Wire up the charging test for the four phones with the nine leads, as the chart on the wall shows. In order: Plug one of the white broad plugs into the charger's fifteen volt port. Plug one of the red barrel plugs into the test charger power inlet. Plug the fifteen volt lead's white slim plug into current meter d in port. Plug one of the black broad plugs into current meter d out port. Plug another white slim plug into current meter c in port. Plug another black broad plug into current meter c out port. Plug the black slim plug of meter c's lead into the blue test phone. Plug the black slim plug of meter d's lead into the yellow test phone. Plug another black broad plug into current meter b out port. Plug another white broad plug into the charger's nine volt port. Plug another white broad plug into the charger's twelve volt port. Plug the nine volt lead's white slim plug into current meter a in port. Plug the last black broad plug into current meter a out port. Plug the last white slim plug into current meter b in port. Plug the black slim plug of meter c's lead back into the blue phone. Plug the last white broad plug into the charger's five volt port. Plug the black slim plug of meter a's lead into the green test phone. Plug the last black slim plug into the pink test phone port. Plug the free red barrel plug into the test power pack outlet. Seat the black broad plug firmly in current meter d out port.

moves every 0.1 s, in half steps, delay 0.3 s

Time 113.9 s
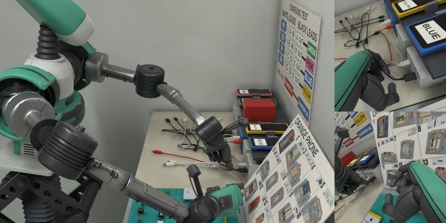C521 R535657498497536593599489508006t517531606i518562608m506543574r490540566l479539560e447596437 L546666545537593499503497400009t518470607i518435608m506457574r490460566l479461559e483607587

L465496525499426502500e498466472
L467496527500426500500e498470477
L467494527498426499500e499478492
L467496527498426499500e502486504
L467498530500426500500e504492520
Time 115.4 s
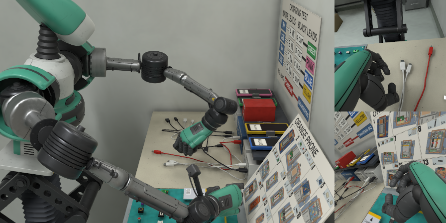C521 R535657498497536593599489508006t517531606i518562608m506543574r490540566l479539560e447596437 L514664568492592538592492537009t518470607i518435608m506457574r490460566l478461560e487601611

L482544518500460500500
L491524508500480500500
hold
L500500500
hold
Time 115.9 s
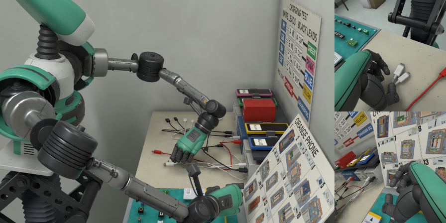C521 R535657498497536593599489508006t517531606i518562608m506543574r490540566l479539560e447596437 L506676574475592530563492577009t518470607i518435608m506457574r490460566l478461560e482606632

hold
L493500505t500501500i500499500e499492507
L462506520501496498500
L432514534500492497500
L440518530
L467520517
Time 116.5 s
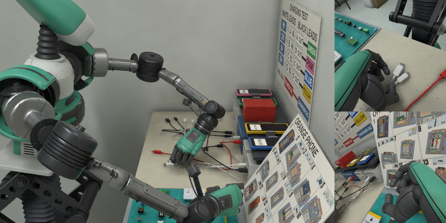C521 R535657498497536593599489508006t517531606i518562608m506543574r490540566l479539560e447596437 L506676574475592530563492577009t518470607i518435608m506457574r490460566l478461560e481606633

L490518505
L501514498
L510506495i500501500
L515502492
L519502493
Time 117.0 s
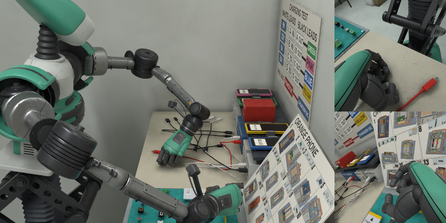C521 R535657498497536593599489508006t517531606i518562608m506543574r490540566l479539560e447596437 L495681580475593529560491580010t518471607i518434608m506457574r490460566l478461560e476606644

L521502491
L521500491i499499501
L521500491501498498500
L521500491
L521500491
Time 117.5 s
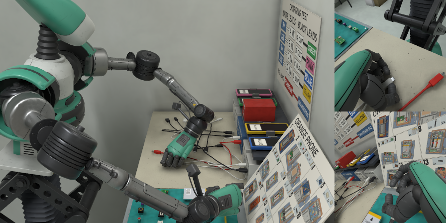C521 R535657498497536593599489508006t517531606i518562608m506543574r490540566l479539560e447596437 L498682578475592529560492579010t518471607i518436607m506457574r490460566l478461560e478607640

L521502491
L518502492500500500500i499499501
L511504496
L503506500
Li499498502
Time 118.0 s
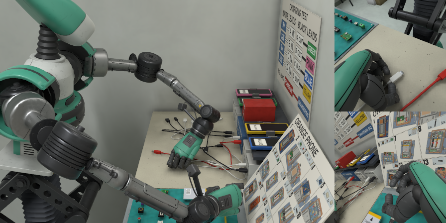C521 R535657498497536593599489508006t517531606i518562608m506543574r490540566l479539560e447596437 L504682576475592529560491580010t518471607i518435607m506457574r490460566l478461560e480608636

hold
hold
Lt500495500i500504501
hold
Li501504501
Lt500498500i501505501
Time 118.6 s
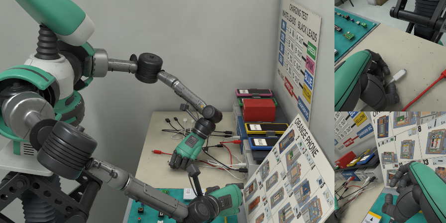C521 R535657498497536593599489508006t517531606i518562608m506543574r490540566l479539560e447596437 L505682575475593528560491580010t518471607i518436607m506457574r490460566l478461560e481608634

hold
L499504504t500498500i500504501
Lt500503500i500505501
Li500505500
Lt500502500i499500500
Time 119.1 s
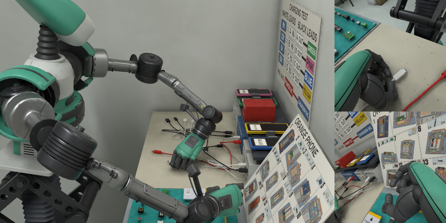C521 R535657498497536593599489508006t517531606i518562608m506543574r490540566l479539560e447596437 L505682575475593529560491580001t518466607i519442608m506457574r490460566l478461560e481608634

Lt500494498i500503498m500500499r500500499l501499499
Lt501493497i501503497m500500497r500499498l501499498
Lt501493497i501504497r500500497
Lt500497499i500502499m500500497r500500498l500500498
Lt500497499i500503500r500500498
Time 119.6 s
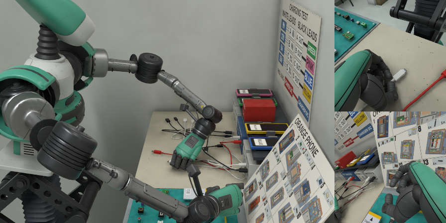C521 R535657498497536593599489508006t517531606i518562608m506543574r490540566l479539560e447596437 L505682575475593529560491580000t518465606i519447607m506456574r490460565l479461559e481608634

Lt500496498l500500499
Lt501495498i501504499m500500499l500500499
Lt501493497i501505498m500500499r500499499
Ll500500499
L497496503t501492496i501506497m500500499
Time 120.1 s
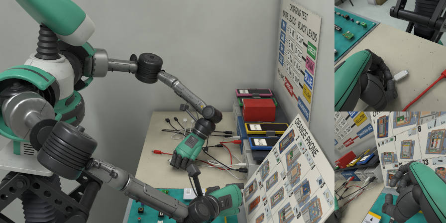C521 R535657498497536593599489508006t517531606i518562608m506543574r490540566l479539560e447596437 L505682575475593529560491580000t518464606i519448606m506456570r490460562l479460557e481608634

L493488502t501491496i501507497m500500499r500500499
L492482501t501490495m500500498l500499499
L493480499t501491496i501507497m500500498r499500498l500499498
Lt501491495i501508495m500500498
Lt501490495i501509495
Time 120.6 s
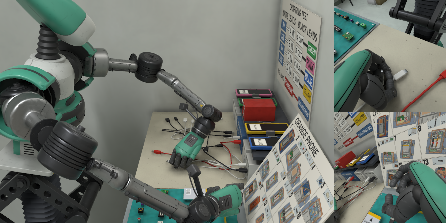C521 R535657498497536593599489508006t517531606i518562608m506543574r490540566l479539560e447596437 L504680575475592529559491580000t518461605i520450606m506456569r490459561l479460556e480608635

L499500502t501489494i502509494r500499499
Lt502488494i502510494
Lt502487493i502510493
Lt501490494i501508494r500500501
Lt501499498i500498498m500500502r500500502l501501502
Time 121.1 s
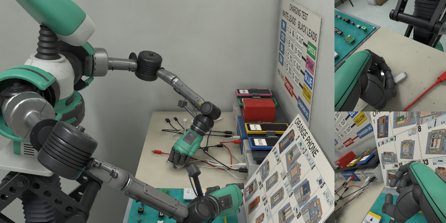C521 R535657498497536593599489508006t517531606i518562608m506543574r490540566l479539560e447596437 L503678575475592529559491580000t518460606i520451607m506456567r490458559l478459554e480607636

Lt500508500i498487500r500499504l501501504
Lt500512502i498485501m500500506r500501506l500500503
Li498488502m500500503r500502504l500500503
Lt500505500i499494501m500500502r500502503
Lt500501499m500500503
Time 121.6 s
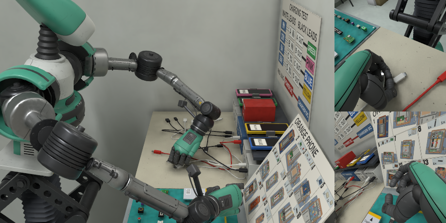C521 R535657498497536593599489508006t517531606i518562608m506543574r490540566l479539560e447596437 L503678575475592529559491580000t518463605i519444606m506456568r490458562l479460556e480607636

Li500500501l500500501
Li500501500
hold
L508494497500494500500t500499500l501501501
L521486494500484500500
